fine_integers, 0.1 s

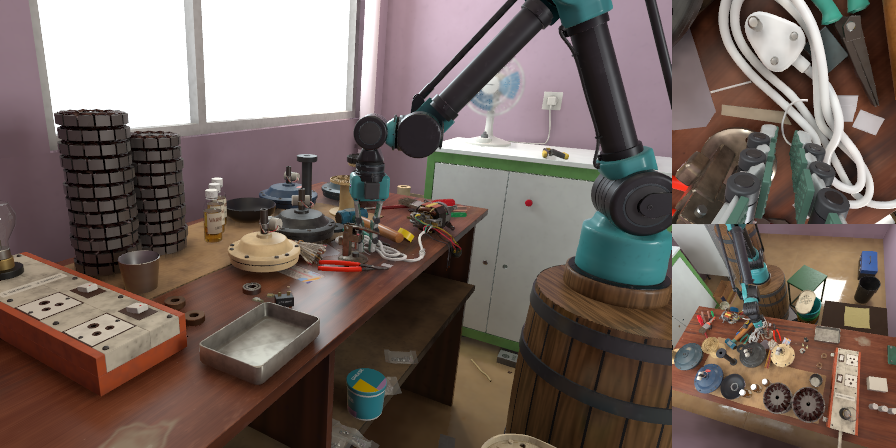R 700 -265 788, -1 0 -100, -99 16 1, 13. Camera 1030 716 1152, -24 -92 -30, -97 24 4
70021,-26541,78770,20289,-23921,-59,1301

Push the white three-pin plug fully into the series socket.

70019,-26542,78767,20283,-23930,-44,1300
